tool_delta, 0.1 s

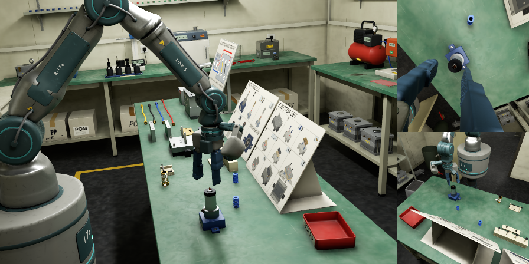R 12 528 1185, -1 100 -1, 81 0 -59, 52. Base. Camera 684, -2 30 95, 100 7 0

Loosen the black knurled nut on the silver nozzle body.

R500499525500500500494 B500500500
